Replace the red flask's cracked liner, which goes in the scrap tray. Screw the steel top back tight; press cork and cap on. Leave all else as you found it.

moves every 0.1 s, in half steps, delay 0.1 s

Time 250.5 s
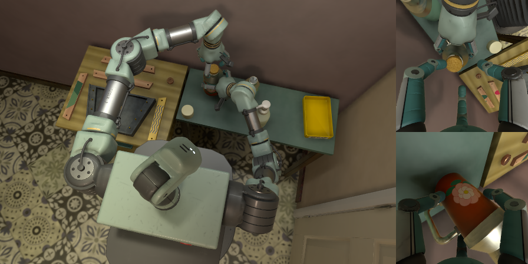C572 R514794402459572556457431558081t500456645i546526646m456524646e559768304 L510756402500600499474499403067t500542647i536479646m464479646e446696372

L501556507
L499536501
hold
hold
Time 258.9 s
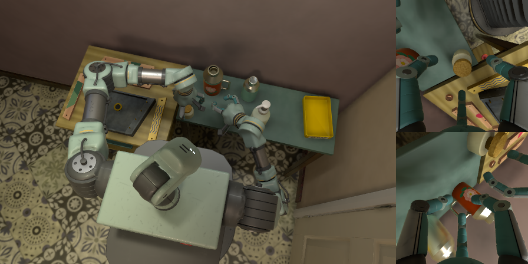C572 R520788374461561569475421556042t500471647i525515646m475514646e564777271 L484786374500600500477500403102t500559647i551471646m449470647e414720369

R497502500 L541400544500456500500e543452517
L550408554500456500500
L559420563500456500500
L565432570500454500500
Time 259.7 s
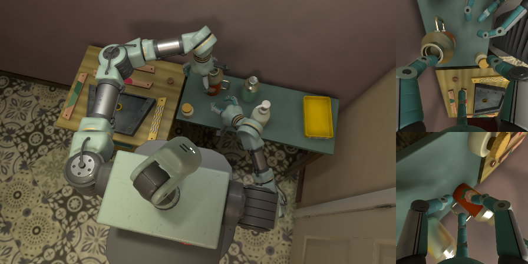C572 R520790374461560570476420556042t500471647i525515646m475514646e562777270 L503760395500600499530499405102t500559647i551471646m449470647e439703373

L548510554501470499500
L530518535501478499500
L512516516
L503508506503494500500
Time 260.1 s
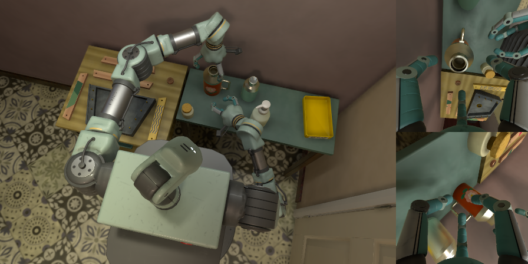C572 R520790374461560570476420556042t500471647i525515646m475514646e562777270 L511761404500600499545499411102t500559647i551471646m449470647e448703371

hold
hold
hold
L499508499e503516494
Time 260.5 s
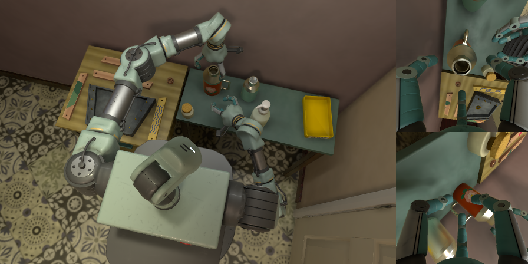C572 R520790374461560570476420556042t500471647i525515646m475514646e562777270 L511763405500600500547500412102t500559647i551471646m449470647e450703370

L497520500
L497540500
L497552500
L499564499
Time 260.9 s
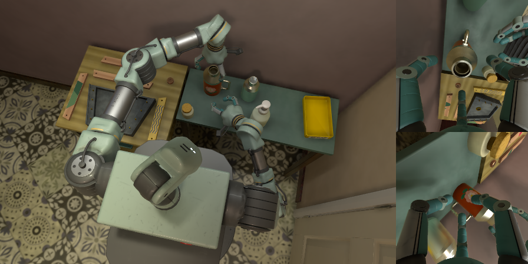C572 R520790374461560570476420556042t500471647i525515646m475514646e562777270 L511766405500600500547500412102t500559647i551471646m449470647e450706370

L497564497
L497556497
L497542497
hold
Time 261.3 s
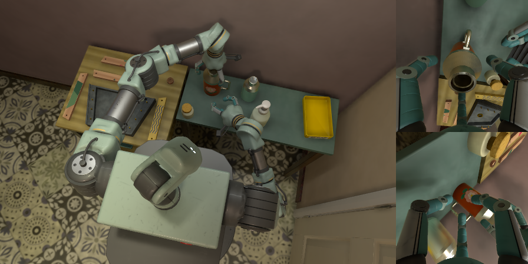C572 R520790374461560570476420556042t500471647i525515646m475514646e562777270 L511777405500600500547500412102t500559647i551471646m449470647e452713368

L499508499
L499500499
hold
hold
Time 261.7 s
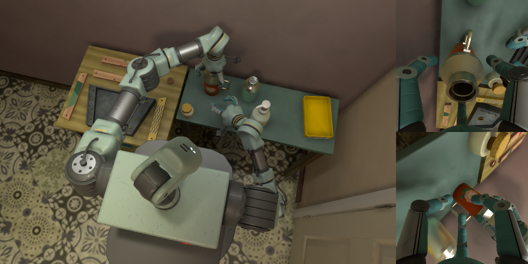C572 R520790374461560570476420556042t500471647i525515646m475514646e562777270 L511780405500600500547500412102t500559647i551471646m449470647e452714368

Lt500495500i496503500m503502500
Lt500487500i489506500m510506500
Li489506500
Li490506500m510506500
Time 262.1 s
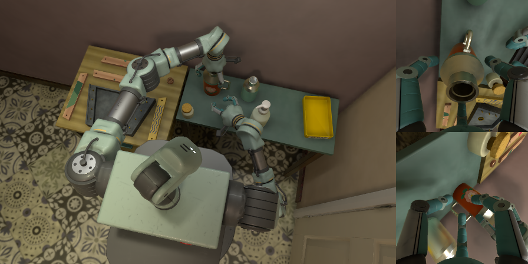C572 R520790374461560570476420556042t500471647i525515646m475514646e562777270 L512780405500600500547500412093t500554647i547473646m453472647e452714368

Lt500508500i496503500m504503500
Lt500495499i485509497m515509497
Lt500479496i469518490m531518490
Lt500466492i458523481m543523481
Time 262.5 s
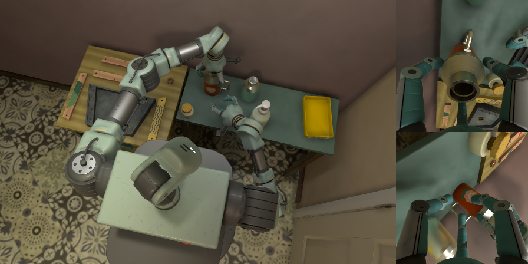C572 R520790374461560570476420556042t500471647i525515646m475514646e562777270 L512780405500600500547500412081t500552647i541478646m459477647e452714368

Lt500467492
L497492497501502499500m541522482
L496490496501506499500
L489488491500518500500i459523481
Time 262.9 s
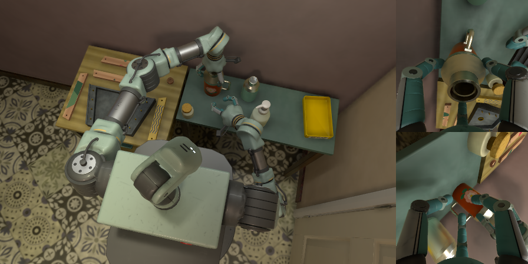C572 R520790374461560570476420556042t500471647i525515646m475514646e562777270 L512780405500600500547500412077t500550646i539478646m460478646e452714368

L485488487500532500500
L481490482500542500500
L479492481500548500500
L478490482500550500500e472502505
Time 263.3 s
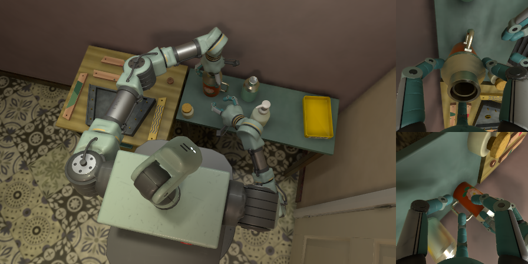C572 R520790374461560570476420556042t500471647i525515646m475514646e562777270 L510779403500600500534500406077t500550646i539478646m460478646e448714369

L478492482499550499500e472502505
L478494479499550499500
L479498481500548500500
L482500484500538500500
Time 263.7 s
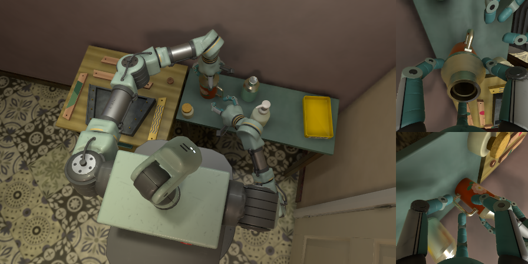C572 R520790374461560570476420556042t500471647i525515646m475514646e562777270 L507779401500600500506500400077t500550646i539478646m460478646e443714370

L486504488500526500500
L492502494500514500500
hold
hold
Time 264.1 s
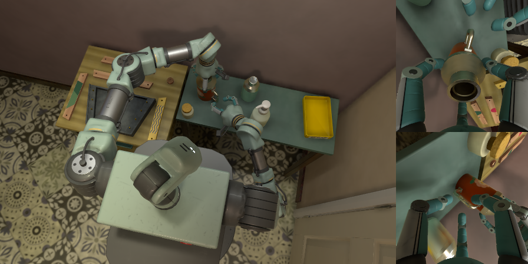C572 R520790374461560570476420556042t500471647i525515646m475514646e562777270 L504780399500600500488500401077t500550646i539478646m460478646e440714370

hold
R491504508
R485512519
R475524532 Lm541521482
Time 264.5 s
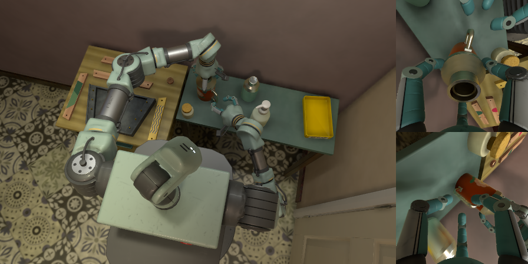C572 R519790375461560570476420556042t500471647i525515646m475514646e561777271 L504780399500600500487500401077t500550646i539478646m460478646e440714371

R468528538
R465526536
R468516530
R478506518
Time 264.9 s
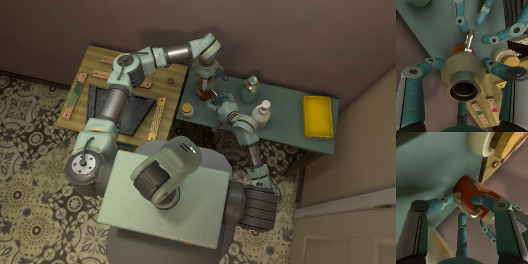C572 R515794380461560569476420556042t500471647i525515646m475514646e557778274 L504780399500600500487500401077t500550646i539478646m460478646e440714370

hold
hold
R499498499
hold
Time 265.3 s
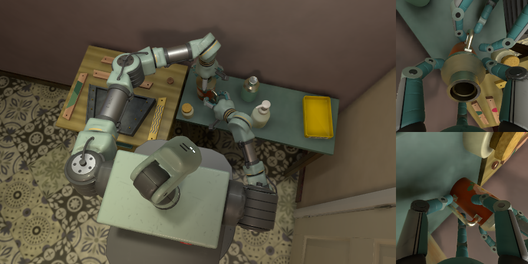C572 R512796383461560570476420556042t500471647i525515646m475514646e555779277 L504780399500600500487500401077t500550646i539478646m460478646e440714370

hold
R497498500t500509500i494496500m507496500
R496498504t500512500i491494500m510494500
R493496507t500511500i490494500m510494500 L499496496
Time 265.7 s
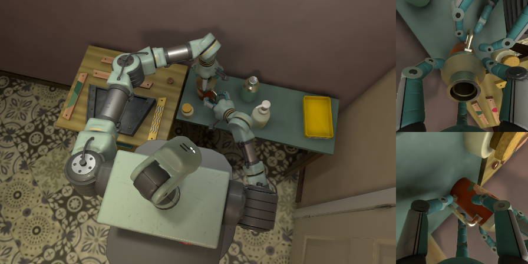C572 R512796383461560570476420556039t500473647i524514646m476514647e555779277 L504780399500600500487500401077t500550646i539478646m460478646e440714371

R491496508t500504498i494497498m506497498 L499498496
Rt500514493i482490490m518490490 L497500497
Rt500503499i497498499m504498499 L499502499500498500500
Rt500510496i489493494m512493494 L499502499500490500500
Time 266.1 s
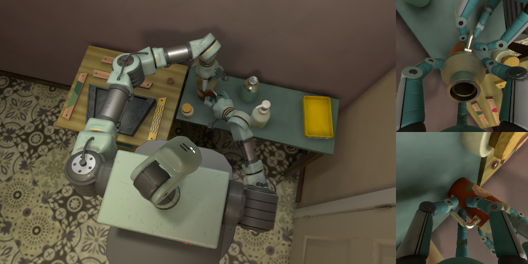C572 R511796384461560570476420556011t500486644i512507644m489507644e554778278 L504780399500600500487500401077t500550646i539478646m460478646e440714370

Rt500514493i483490489m517490488 L499502499500482500500
L499502499500474500500
Rt500492504i508505505m491506505 L499502499500470500500
Rt500491504m489507506 L499502499500470500500
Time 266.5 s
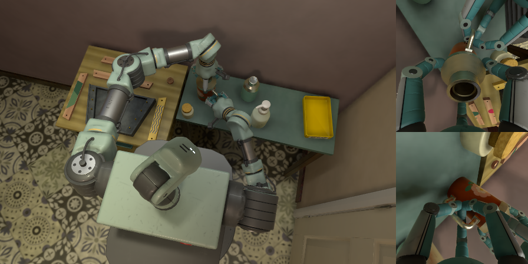C572 R511796385461560570476420556000t500493642i505503641m494503642e554778278 L504780399500600500494500400077t500550646i540480646m462477646e440714370

Ri509505505m488507506 L499502499500470500500
Ri504503502m494505503 L499502499500472500500i457520481m538524482
Rt500499501m499502501 L499502499500472500500
Rm504501500 L499502499500472500500
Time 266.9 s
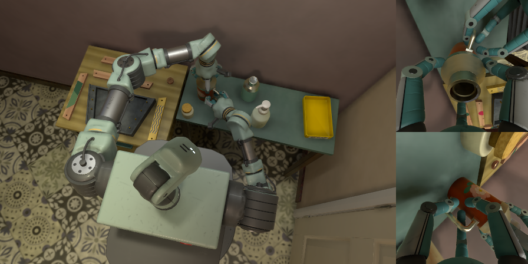C572 R511796385461560570476420556020t500484646i513508646m479511649e554778278 L504780399500600500509500400077t500550646i541480646m462476646e440715370

Rm507499498 L499502499501472499500
Rm510498498 L500502500501472499500i456517481m538526482
Rm512497497 L500502500500472500500
Rm513496496 L500500500500472500500i455514482m536528482
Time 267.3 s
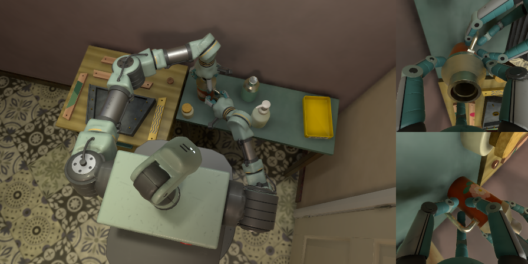C572 R512796385461560569477420556023t500484647i513508646m477512650e554778279 L504780398500600500523500403077t500550646i541483646m463475646e440715370

Rm515496496 L500500500500472500500
Rm515496495 L500500500501472499500i455512482m536530482
Rm516496495 L499500501501470499500
Rm515495495 L499500501501466499500
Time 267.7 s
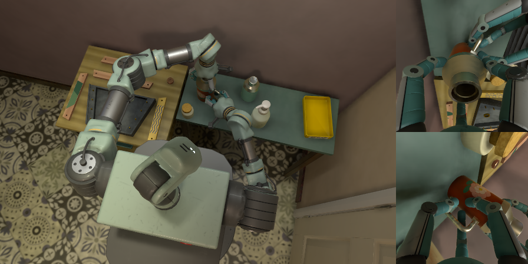C572 R512796385461560569477420556020t500484647i513508646m481510649e554778279 L504780398500600500535500406077t500550646i539483646m461475646e440716370

Ri501500501m514496495 L499500501500462500500i458512482
Rm512496495 L501502501500456500500
L501502501500454500500i461514483
Rm504498498 L500500500500464500500i464516484m544525482
